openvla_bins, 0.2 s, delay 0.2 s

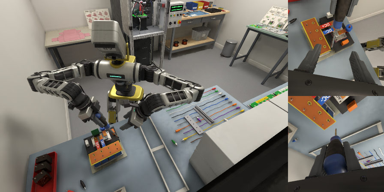R -205 126 679, 43 70 58, -1 -64 77, 29. L -93 125 662, -66 48 58, 15 -68 72, 57. Base. Camera 807, 0 -72 -69

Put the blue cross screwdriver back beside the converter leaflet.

136 130 129 98 101 91 1 128 128 128 128 128 128 132 128 128 128
